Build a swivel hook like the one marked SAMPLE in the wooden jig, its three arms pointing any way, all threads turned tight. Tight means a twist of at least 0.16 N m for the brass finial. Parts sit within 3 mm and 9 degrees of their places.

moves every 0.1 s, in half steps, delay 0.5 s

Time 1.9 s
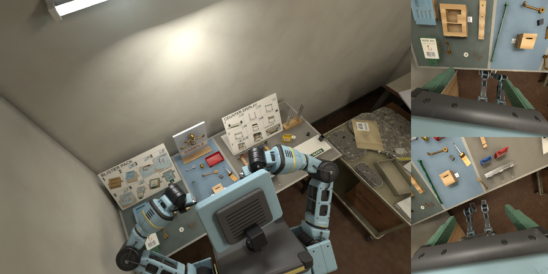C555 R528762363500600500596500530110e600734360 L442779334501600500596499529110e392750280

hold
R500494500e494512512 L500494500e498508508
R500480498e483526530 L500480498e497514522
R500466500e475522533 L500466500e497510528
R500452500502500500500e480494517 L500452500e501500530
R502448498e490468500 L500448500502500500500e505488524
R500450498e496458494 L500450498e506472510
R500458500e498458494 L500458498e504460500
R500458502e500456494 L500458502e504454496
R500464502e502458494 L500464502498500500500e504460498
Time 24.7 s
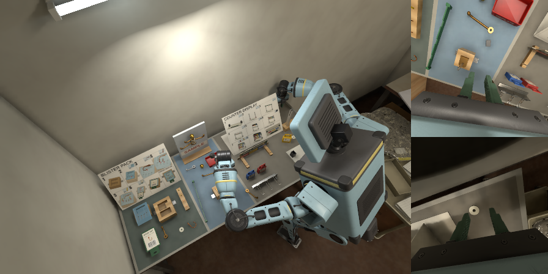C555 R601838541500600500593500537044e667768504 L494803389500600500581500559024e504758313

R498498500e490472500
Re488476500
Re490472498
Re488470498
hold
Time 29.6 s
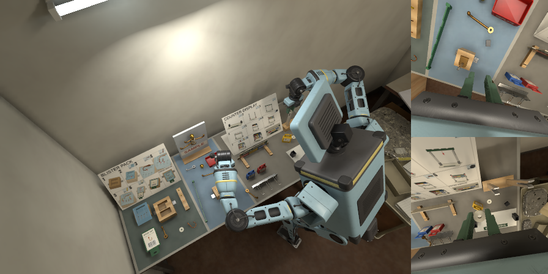C555 R598785479500600501586499551025e671729498 L494803389500600500581500559024e504758313

R489512478
R494508490
R496504496
hold
hold
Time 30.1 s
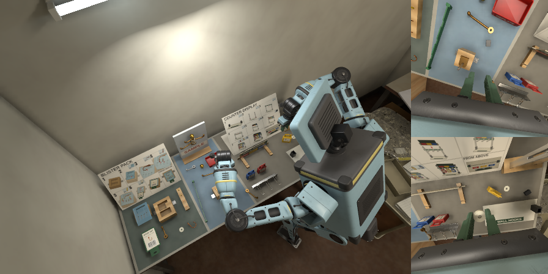C555 R587796456500600500584500555025e654728494 L493803389500600500581500559024e504758313

hold
B500501500
B501503500
B501507500
B502511500
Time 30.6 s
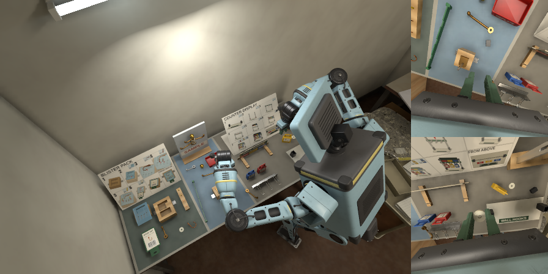C555 R587797455499600500584501555025e653729494 L494803389500600500581500559024e504758313

B502515501
B503518501
B503521501
B504524501
B504527501
B505530501
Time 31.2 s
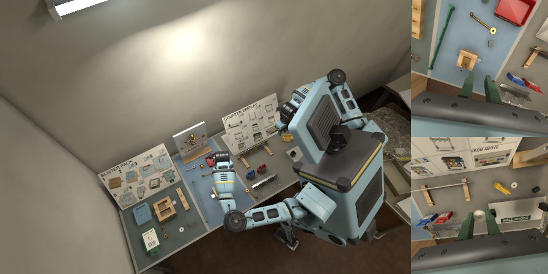C555 R583797453499600500584501555025e649729492 L490803387500600500581500559024e500758311

B505533501
B506534501
B506535501
B506537501
B506539501
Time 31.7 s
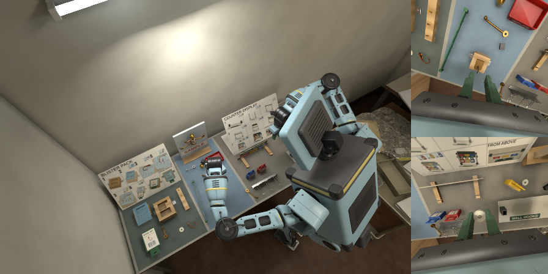C555 R570797443499600500583501555025e637729484 L477803377500600500580500559024e489758302

B506539501
B506539501
B506539502
B506539502
B506538501
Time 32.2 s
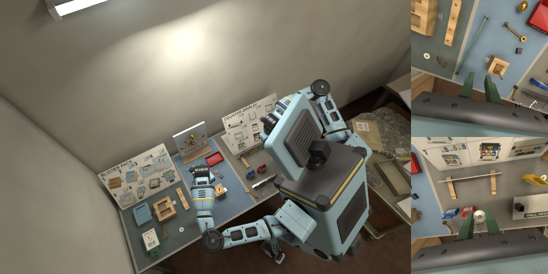C555 R553797431499600500583501556025e621729472 L461803365500600500580500560024e473758290

B506537501
B506535501
B506534501
B505531501
B504528501
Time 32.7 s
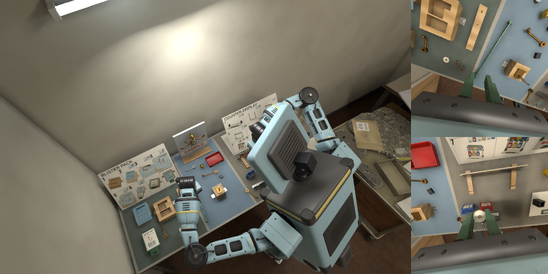C555 R538797420500600500583501556025e603729460 L445803353500600500580500560024e456758277

B504525501
R502500500 B504523501
B503520501
B502517500
B502513500
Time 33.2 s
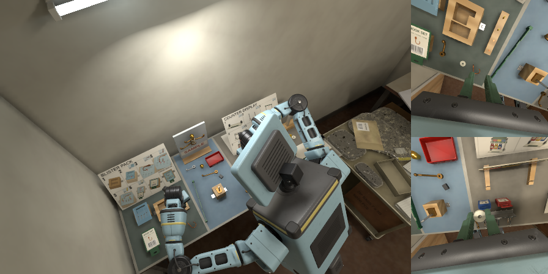C555 R522797408500600500583500556025e588729450 L430803341500600500580500560024e442758266

B502509500
B501505500
hold
hold
R484506488500502500500
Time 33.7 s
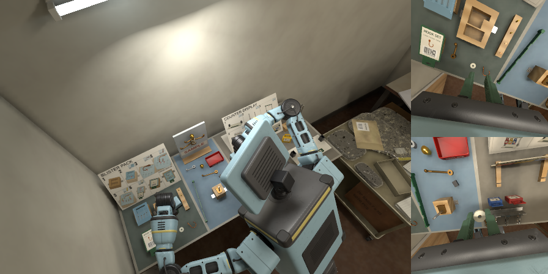C555 R514797403500600500583500557025e580729443 L423803335500600500580500561024e434758260

R461514473500504500500
R435524456500506500500
R419530444502508500500e405508457
R410534438502508500500e397510445
R408534435500508502500e402518441
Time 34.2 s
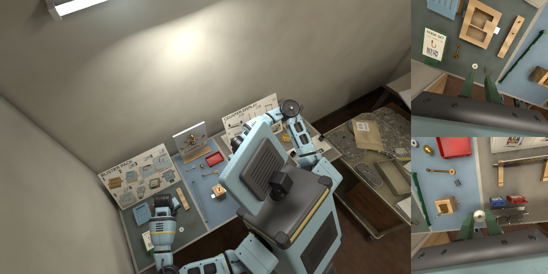C555 R512797401499600500583501556025e577729442 L422802335500600500580500560024e433758259

R418532442500508502500e415522444
R431530452502506502500
R457526471500504502500
R474520483500502502500
R490512494
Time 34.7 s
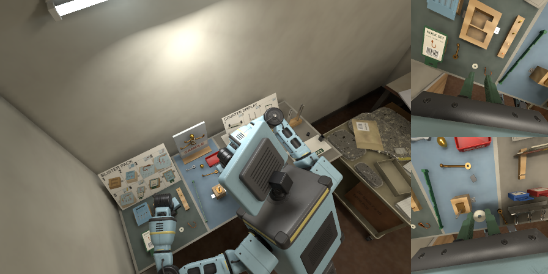C555 R489806385500600500587500550025e553732430 L422803335500600500580500561024e433758259

hold
hold
hold
hold
hold
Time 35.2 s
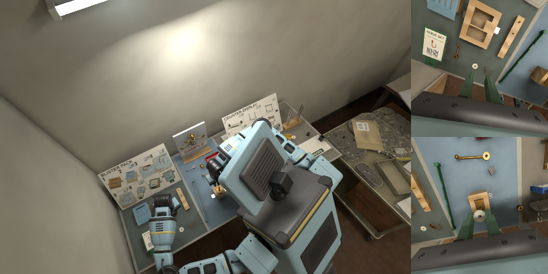C555 R481811378500600501588500547025e542737422 L422803335500600500580500561024e433758259

hold
R500502498
R502504496
R504506492
R506506492
R506506492
R504506492
R504506492
R502506494
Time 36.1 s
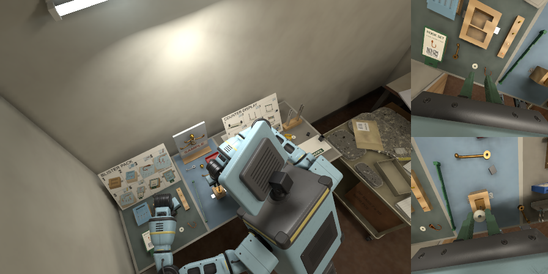C555 R481812377499600501588500547025e542737422 L422803335500600500580500561024e433758259

R502506498
R500506500
R500508500
R500510500
R500510500
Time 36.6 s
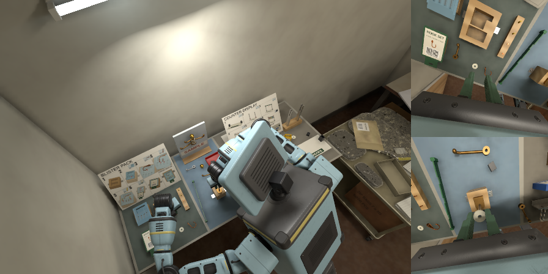C555 R483813376499600501588500547025e541737422 L422803335500600500580500561024e433758259

R500510500
R500510500
R500510500
R500510500
R500508500
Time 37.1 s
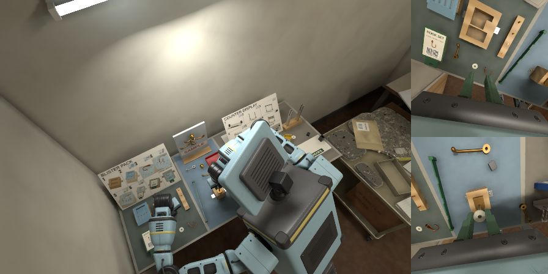C555 R483816376499600501588500547025e541738422 L422803335500600500580500561024e433758259

hold
hold
R500518500
R500538500
R500548500e490518496
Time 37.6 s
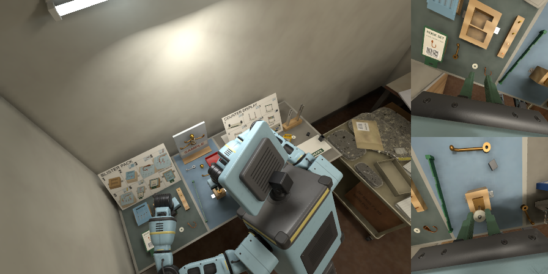C555 R483818376499600501588500547025e540740422 L422803335500600500580500561024e433758259

R500544500e492514496
R500534500e494514498
R500524500500500500513e496514500
R500512500e498508500
hold
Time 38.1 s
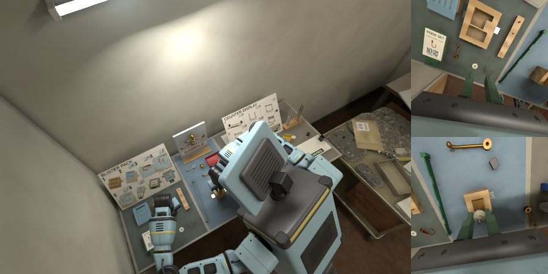C555 R483825376500600501588500547025e539743421 L422803335500600500580500561024e433758259

hold
hold
hold
hold
hold
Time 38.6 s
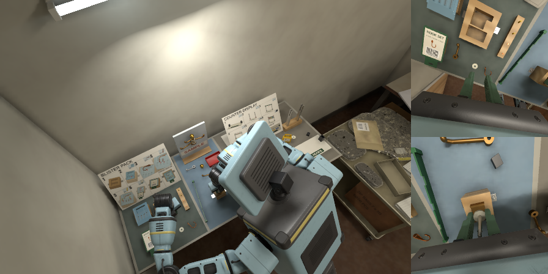C555 R482830375499600501588500547032e538745421 L422803335500600500580500561024e433758259

R500474500
R500444502
R498414504500498500500
R500410512500492500500
R495456544500468500500
R492518578500444498500
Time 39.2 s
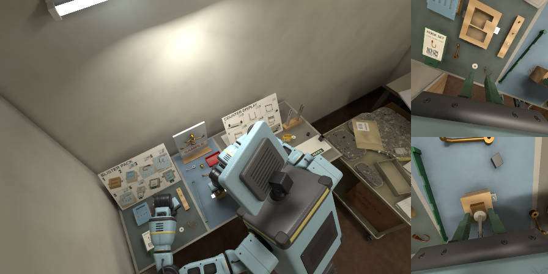C555 R483829375500600501588500547038e538745421 L422803335500600500580500561024e433758259

R489554594498432498500e521546539
R489560598498430498500
R489560594500430500500
R490558588500434500500
R492552578500442500500
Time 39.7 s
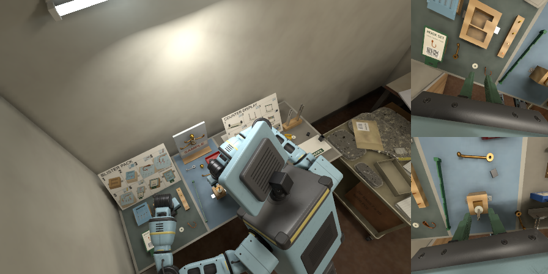C555 R481816384499600501575500566038e544741426 L422803335500600500580500561024e433758259

R494544564500452500500
R495534542502468500500
R495526524502482502500
R498514508
R500504504500498500500
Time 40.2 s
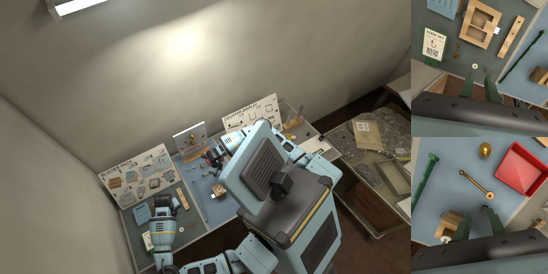C555 R478832410500600499519501598038e548754434 L422803335500600500580500561024e433758259

hold
R500500498
hold
hold
hold
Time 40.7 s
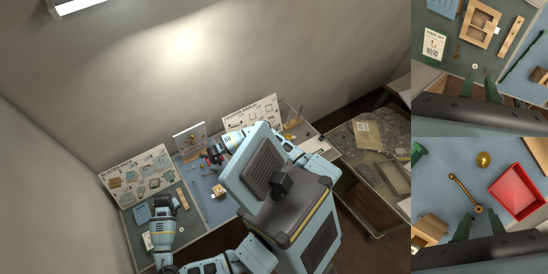C555 R477837415500600500507500600038e549759434 L422803335500600500580500561024e433758259

hold
R500500498
hold
hold
hold
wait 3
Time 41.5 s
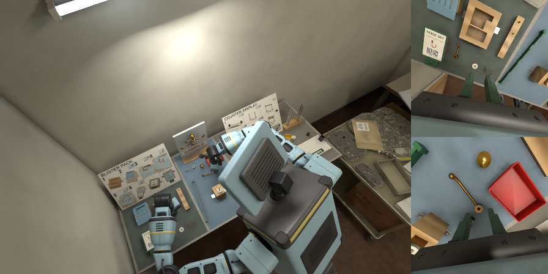C555 R477837415500600500507500600038e549759434 L422803335500600500580500561024e433758259

R498520500
R498538500
R500544500
R498538502
R500530500
R500518500
hold
R500506500
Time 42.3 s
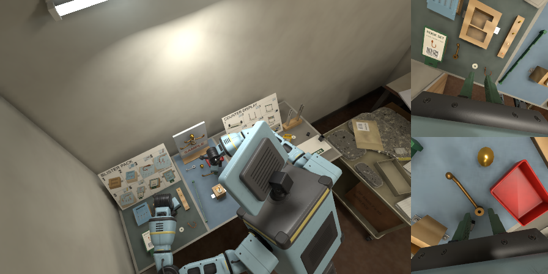C555 R477844415500600500507500600038e548762434 L422803335500600500580500561024e433758259

hold
R500506500500500500462
hold
hold
hold
hold
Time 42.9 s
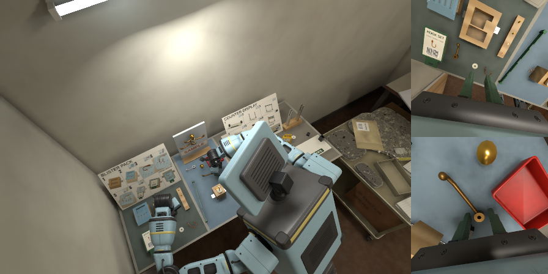C555 R477847415500600500507500600038e547765433 L422803335500600500580500561024e433758259

hold
R502476500e502476502
R502444492500506500500
R501416468500526500500
R506412440500548500500
R506416420500562500500
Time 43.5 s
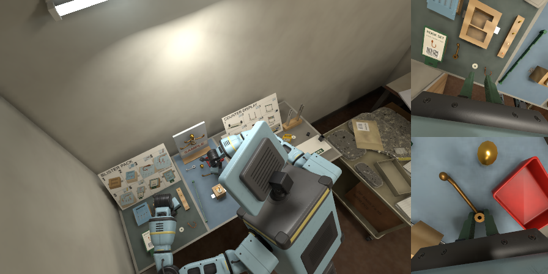C555 R477846414500600500507500600021e547765433 L422803335500600500580500561024e433758259

R506428414500570500500
R506432410500572500500
R508434412500570502500e483444468
R508444424500562502500e483448466
R506458438500552502500e487458470
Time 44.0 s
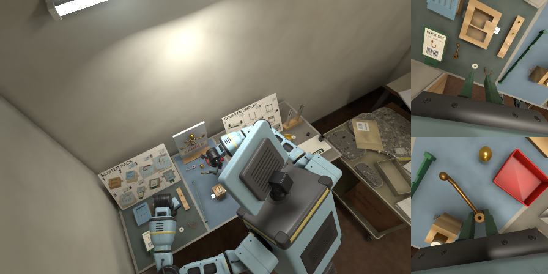C555 R478826401499600500543500590021e547751432 L422803335500600500580500561024e433758259

R503476456498536500500
R503492474498522500500
R500500490
hold
R500500500
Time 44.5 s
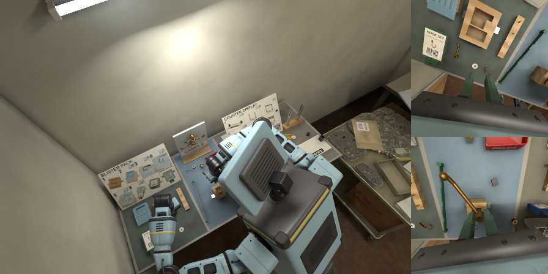C555 R481811381499600502585500553021e543738424 L422803335500600500580500561024e433758259

hold
hold
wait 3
R500500498
R502502494
R506504490
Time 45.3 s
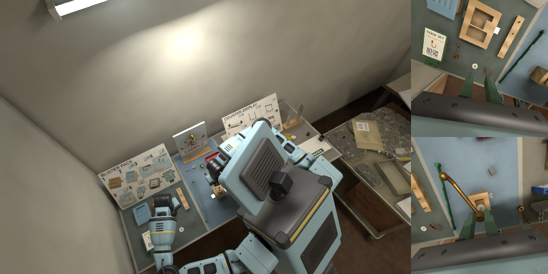C555 R481811379499600501588501547021e542736422 L422803335500600500580500561024e433758259

R506506490
R506506492
R504504492
R504504492
R504504492
R502504496
R500506498
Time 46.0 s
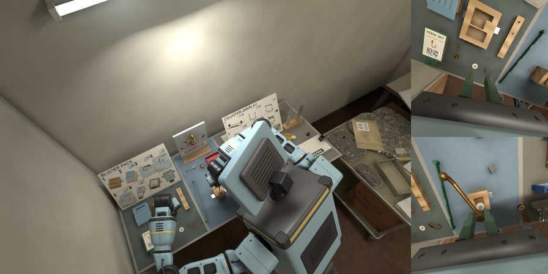C555 R482812377499600501588501548021e542737422 L422803335500600500580500561024e433758259

R500508500
R500510500
R500510500
R500510500
R500510500
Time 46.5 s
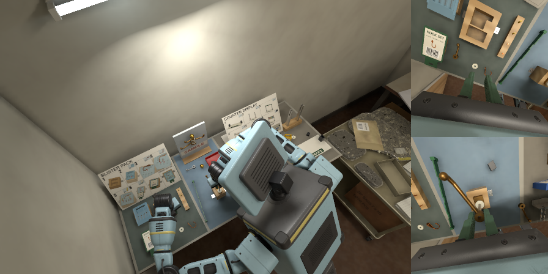C555 R483814375499600501588501548021e542737422 L422803335500600500580500561024e433758259

R500510500
R500510500
R500506500
R500504500
hold
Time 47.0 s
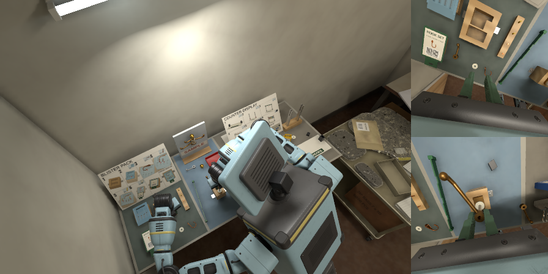C555 R483816375499600501588501548021e541739422 L422803335500600500580500561024e433758259

hold
hold
R500516500
R500532500
R500542500
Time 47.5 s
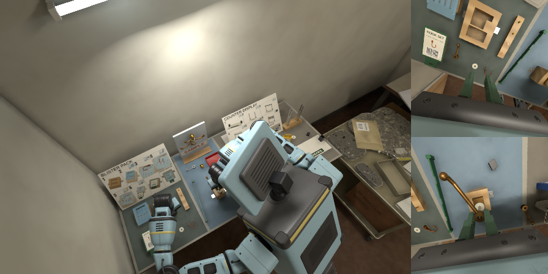C555 R483818375499600501588501548021e541739422 L422803335500600500580500561024e433758259

R500540500
R500532500
R500520500500502500513
R500510500
hold
hold
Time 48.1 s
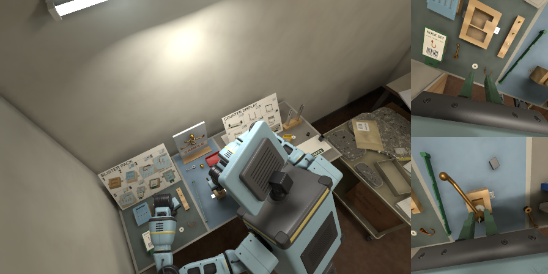C555 R483826375499600501588501547021e539744422 L422803335500600500580500561024e433758259

hold
hold
R500472500e506476498
R502442502500500500510
R512416508500502500500
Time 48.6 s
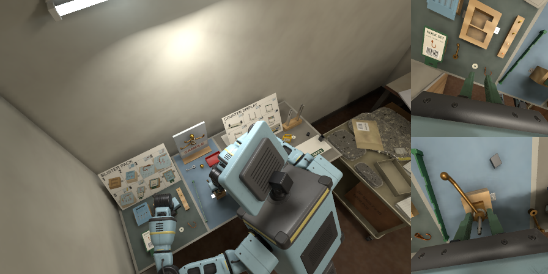C555 R483829375499600501588501547034e539746422 L422803335500600500580500561024e433758259

R528410519500506500500
R559442544500516500500
R588480566500524500500e586466560
R604502577500528500500
R608506579500530498500
R606508577498530498500
